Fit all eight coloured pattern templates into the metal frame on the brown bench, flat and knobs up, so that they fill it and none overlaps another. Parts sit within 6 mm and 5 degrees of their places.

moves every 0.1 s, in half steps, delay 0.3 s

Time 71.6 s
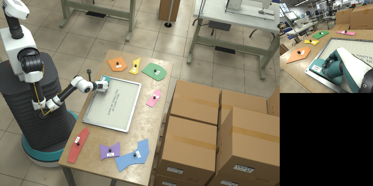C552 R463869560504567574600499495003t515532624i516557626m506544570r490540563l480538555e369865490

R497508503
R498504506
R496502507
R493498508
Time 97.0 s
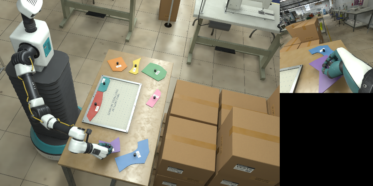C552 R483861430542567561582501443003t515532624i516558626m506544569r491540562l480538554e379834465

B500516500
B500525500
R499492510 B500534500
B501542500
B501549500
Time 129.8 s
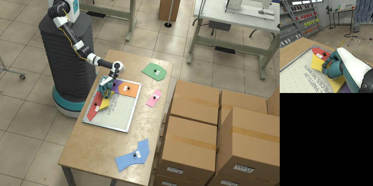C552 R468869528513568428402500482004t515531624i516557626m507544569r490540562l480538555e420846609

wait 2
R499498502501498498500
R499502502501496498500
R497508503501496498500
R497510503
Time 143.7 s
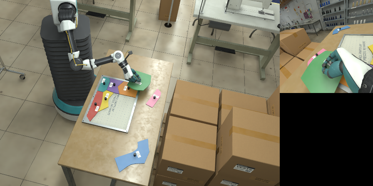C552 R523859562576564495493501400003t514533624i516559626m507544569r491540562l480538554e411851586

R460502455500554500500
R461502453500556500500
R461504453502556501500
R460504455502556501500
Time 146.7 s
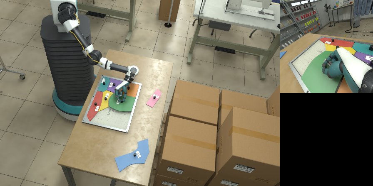C552 R495872525515563423401505485003t514533624i516559626m507544569r491540562l480538554e442842597

R497502503504500501500
R499504502507502501500
R497502500509500502500
R497498500506500502500
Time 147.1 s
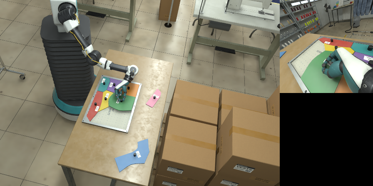C552 R495872526515563424401505485003t514533624i517559626m507544569r491540562l480538554e441843597

hold
R500498503
R502498501
R502496501501500498500
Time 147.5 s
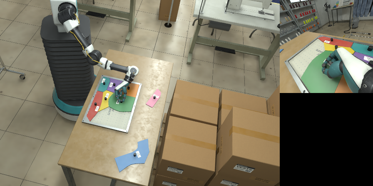C552 R495874526513567427401504486003t514533624i517559626m507544569r491540562l480538554e442842597

hold
hold
hold
Rt501505499i501495499l499500500
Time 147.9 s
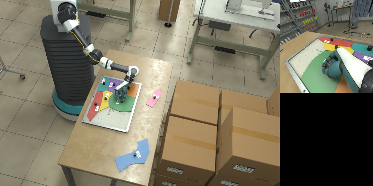C552 R495874526513567427401504486003t514533624i517559626m507544569r491540562l480538554e443841597

R497494503t500499500i500499500l500500499
R497490503t500498500i500502500l501500500
R497486500t500496500i499504500l501500500
R497476500t500490500i499512499m500500501r500500501l500500501
R497468503t501489500i499513499m500500502r500500502l499500503
R502458504500496500500t501492500i499509499m500499503
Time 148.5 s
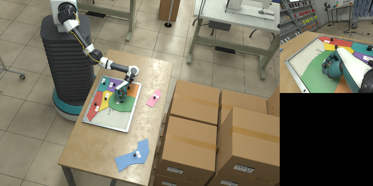C552 R495873526513568428401505486005t514532624i517560626m507544569r491540562l480538554e443842597

R507452504499488502500m499500504r500500502l500500502
R517460504499474502500r499500502l500500501
R529474507499458502500l500501501
R540484509500446500500m500500501r500500502
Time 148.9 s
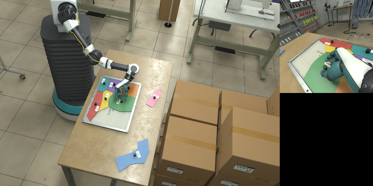C552 R496868526514568428401505485022t515521624i515573625m507544571r491540563l479538556e442841596

R547490510500438500500l500501501
R552492511497436500500r500500501l500500501
R552492511497438500500l500500501
R555492510499440502500
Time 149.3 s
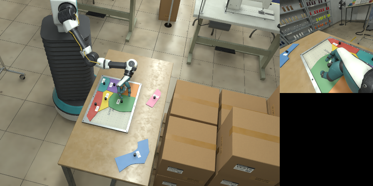C552 R503862527533568434409504458023t515520624i515573625m506544573r490540565l479538558e436844593

R553492509500442500500l501501501
R553496509498446499500
R556496509498448499500
R557496507498452499500
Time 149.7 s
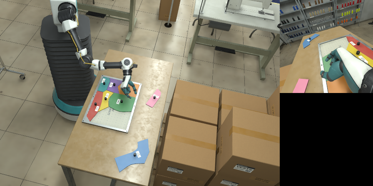C552 R516861530558568455437502422023t515520624i515573625m506543574r490540566l478538559e427846588

R557496507498454499500
R556500509500458500500
R556500509500462500500
R559498509498464499500
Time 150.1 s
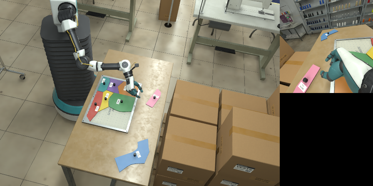C552 R529861532571567480471501404023t515520624i515573625m506543574r490540566l479539560e424844584

R559502509498466499500
R554508508498470499500
R549516508498474499500
R533522508500482500500
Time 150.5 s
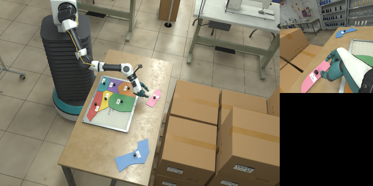C552 R541862535574567501500501400023t515520624i515573625m506543574r490540566l479539560e429842584

R519526506500490500500
R507522504500496500500
R500516503
R499506502
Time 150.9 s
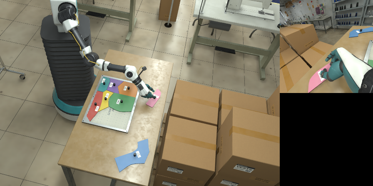C552 R552866537572567515520500402023t515520624i515573625m506543574r490540566l479539560e438839589

hold
hold
hold
R496496502
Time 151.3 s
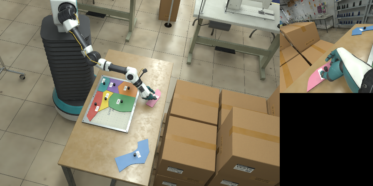C552 R553870537572567516522500402023t515520624i515573625m506543574r490540566l479539560e440839591

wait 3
R496508502t500505500i500497500
R495518503500498497500
R495520503i500497500
R496514502t500504500i500497500
R497508503500500500500i500497500
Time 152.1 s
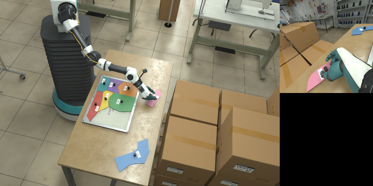C552 R553871537572567516522500402022t515521624i515573625m506543574r490540566l479539560e440839591

Rt500503500i500497500
Rt500503500i500497500
Rt500504500i500497500
R497496500i500497500
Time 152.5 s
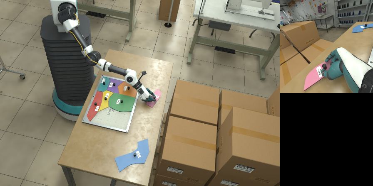C552 R553875537573567517523500403015t515527624i515570625m506543574r490540566l479539560e441839592

Rt500503500i500502500
Rt499503500i499503500
Rt499504500
Rt500504500
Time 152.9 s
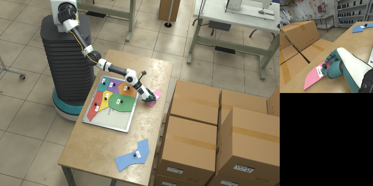C552 R553875537573567517522500403009t515530624i516566625m506543574r490540566l479539560e441839592

Rt500504500i500501500
Rt500504500
Rt500504500
Rt500504500i500501500
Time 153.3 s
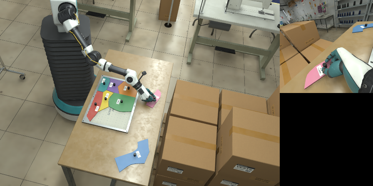C552 R553875537573567517522500403007t515534624i515569625m506543574r490540566l479539560e441839592

Rt500504500
Rt500504500
Rt500501499i500499500
Rt500505498i500494499m500500499r500500499l500500499
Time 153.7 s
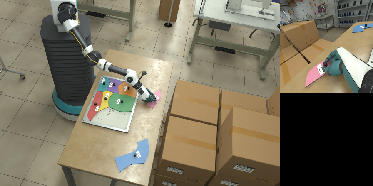C552 R553875537573567517522500403003t515538624i515570625m506543574r490540566l479539560e441839592

Rt501510496i501489498m500500497r500500497l500500497
R497494503t501507497i501491498m500500498r500500498l500500498
Rt500495500i500497500l500500499
R497490503t500483501i500503500m500500502r500500501l500500502
R496484502t500480501i500505501r500500502
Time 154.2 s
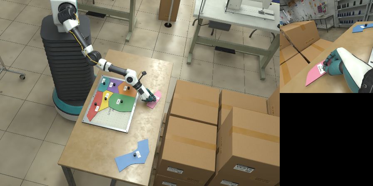C552 R553875537573567517522500403000t515542624i515568625m506543573r490540565l479539558e441839592

R496478502t500483500i500506500m500500502
R496474502t500492500
R497472503m500500501
R497474503
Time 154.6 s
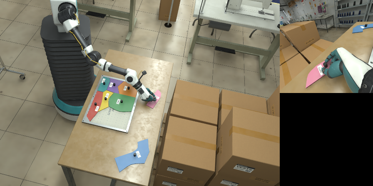C552 R553874537573567517522500403013t515529625i515570625m506543573r490540565l479539559e441839592

R497482503
hold
R497494503i500499500
hold
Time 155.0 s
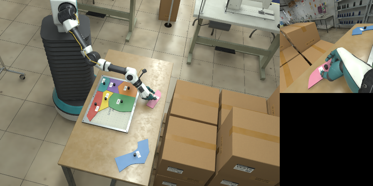C552 R553870537573567517522500403023t515520624i515574625m506543574r490540566l479539559e439839590

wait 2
R497494497
R500494494
R501498493
R500502494
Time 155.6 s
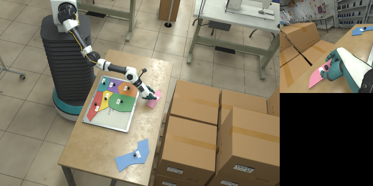C552 R553869537573567517522500403023t515520624i515573625m506543574r490540566l479539559e439839590

R498502496
hold
hold
hold
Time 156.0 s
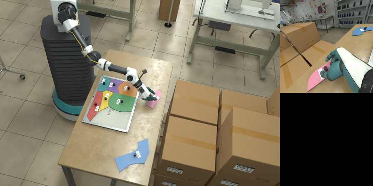C552 R553870535572567517523500403023t515521624i515573625m506543574r490540566l479539559e441838590

R497496503
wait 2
R497506503t500505500i499496500
R496518505
R496520505t500505500i500496500
R496514502499502502500t500505500i500496500
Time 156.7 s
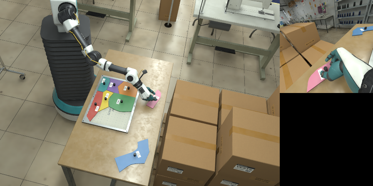C552 R554870535573567517522500403022t515521624i515573625m506543574r490540566l479539559e441837590

R497508500t500504500i500496500
R497502503500500500500t500504500i500496500
R497496503t500504500i500496500
Rt500504500i500496500
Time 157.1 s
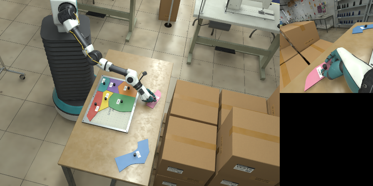C552 R554875535572567516522500402013t515527625i515568625m506543574r490540566l479539559e442838592

Rt500505500i500496500
Rt500505500i501496500
Rt500505500i501496500
Rt500501500i500499500
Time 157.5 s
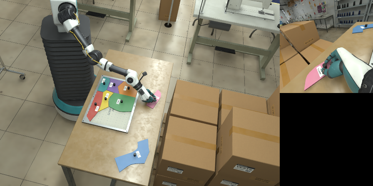C552 R554875535572567516522500402007t515532625i515563625m506543574r490540566l479539559e443838592

Rt500506498i500494498m500500499r500501499
Rt500511496i501489496m500500497r500500497l500500497
Rt501513495i502487495l501500497
Ri502488496m500500497r500500497
Rt501513496m500500497r500500498l501499499
Rl501499499
Rl501499499
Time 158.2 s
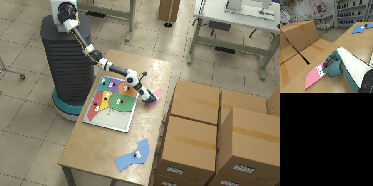C552 R554875535572567516522500402002t515535624i516560625m506544572r490540564l479539557e443838592

Rl501499498
Ri502488496
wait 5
R496490502
R496482502
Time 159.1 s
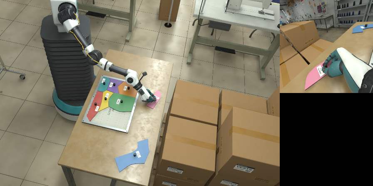C552 R554875535572567516522500402002t515535624i516560625m506544569r490540562l480538554e443838592

R497470503
R497458503
R496448502
R496444502
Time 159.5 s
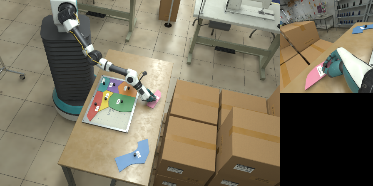C552 R554873535572567516522500402002t515535624i516560625m506544569r490540562l480538554e442838592

R497452503
R497464503
R497480503
hold
